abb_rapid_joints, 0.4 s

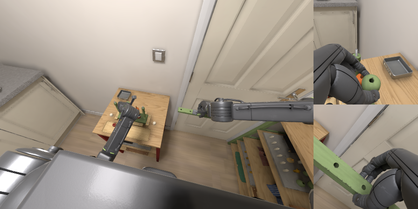R joints 103 46 -128 129 37 -64 103, 459 -154 1097, 0 0 -100, 100 -2 0, 23, tips 12 21 104, 20 57 105, 5 57 105, -8 36 47, -18 35 43. L joints -3 10 -9 112 -36 -78 116, 494 298 1010, 68 0 -73, 0 -100 0, 15, tips 13 -20 104, 12 -57 105, 5 -38 53, -9 -36 47, -18 -35 42. Torso joints 921. Base. Head 12 54. Camera 125 15 1581, 57 12 -81, 21 -98 0
T_ROB_R: MoveAbsJ [102.9,45.8,-127.8,128.8,36.9,-64.5,103.1], vmax, fine, tool0;
T_ROB_R: g_MoveTo 23.3;
T_ROB_R: Set_thumb [12.5,21.4,104.0];
T_ROB_R: Set_index [20.0,57.1,104.9];
T_ROB_R: Set_middle [5.3,57.5,105.1];
T_ROB_R: Set_ring [-8.2,36.3,46.8];
T_ROB_R: Set_little [-18.2,35.0,42.5];
T_ROB_L: MoveAbsJ [-3.4,10.4,-9.4,111.7,-36.4,-77.5,116.5], vmax, fine, tool0;
T_ROB_L: g_MoveTo 14.8;
T_ROB_L: Set_thumb [12.8,-20.0,104.3];
T_ROB_L: Set_index [12.3,-57.1,105.1];
T_ROB_L: Set_middle [5.3,-37.5,53.0];
T_ROB_L: Set_ring [-8.8,-35.8,47.1];
T_ROB_L: Set_little [-18.3,-34.9,42.4];
Set_torso [920.6];
Set_base [0.0,0.0,0.0];
Set_head [12.0,54.1];

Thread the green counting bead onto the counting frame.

T_ROB_R: g_MoveTo 8.4;
T_ROB_R: Set_thumb [14.4,36.5,100.0];
T_ROB_R: Set_index [18.4,49.2,102.9];
T_ROB_R: Set_middle [5.3,50.5,102.7];
T_ROB_R: Set_ring [-8.3,36.5,46.6];
T_ROB_R: Set_little [-17.9,35.0,42.6];
T_ROB_L: MoveAbsJ [-3.5,10.0,-9.5,108.7,-37.3,-74.9,118.4], vmax, fine, tool0;
T_ROB_L: g_MoveTo 0.2;
T_ROB_L: Set_thumb [13.7,-31.6,101.5];
T_ROB_L: Set_index [14.1,-45.1,102.2];
T_ROB_L: Set_middle [5.3,-37.6,53.0];
T_ROB_L: Set_ring [-9.0,-36.0,47.1];
T_ROB_L: Set_little [-18.0,-34.9,42.3];
Set_base [0.0,-0.1,0.0];
